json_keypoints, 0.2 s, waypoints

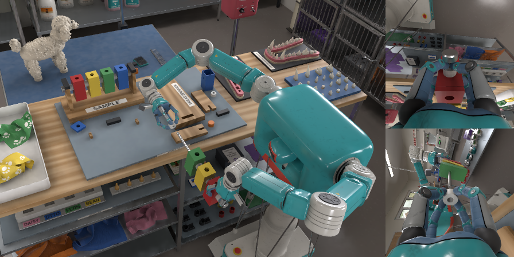R 457 -308 183, -9 98 -19, -49 -21 -85, 21, tips 0 -16 122, 18 0 122, 0 18 123, -16 0 123. L 426 57 123, 3 -27 -96, 64 74 -19, 36, tips 0 10 121, 10 0 123, 0 -40 122, -40 0 122. Base. Camera 949 737 1256, -36 -63 -69, -89 44 6
{"right": {"points": [467.6, -425.2, 205.7, 467.0, -303.6, 199.8, 447.2, -312.2, 165.3], "thumb": [0.0, -16.2, 122.4], "index": [17.9, 0.0, 122.2], "middle": [0.0, 17.9, 122.7], "ring": [-16.2, 0.0, 122.9]}, "left": {"points": [422.6, 89.4, 238.8, 443.8, 77.6, 118.0, 407.8, 35.8, 128.8], "thumb": [0.0, 9.6, 121.3], "index": [10.2, 0.0, 122.6], "middle": [0.0, -40.0, 122.4], "ring": [-39.5, 0.0, 122.3]}, "base": [0.0, 0.0, 0.000]}

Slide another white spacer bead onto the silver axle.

{"right": {"points": [468.3, -418.9, 204.6, 464.0, -298.8, 193.0, 451.6, -304.1, 171.2], "thumb": [0.0, -5.9, 117.3], "index": [1.7, 0.0, 114.1], "middle": [1.0, 1.9, 113.7], "ring": [0.0, 0.0, 114.7]}, "left": {"points": [422.3, 91.3, 240.0, 438.9, 71.9, 120.9, 412.5, 41.4, 129.3], "thumb": [2.0, -12.4, 106.3], "index": [-27.8, 8.0, 85.6], "middle": [9.0, 1.0, 101.4], "ring": [2.5, 5.0, 99.3]}, "base": [0.1, 0.0, 0.000]}
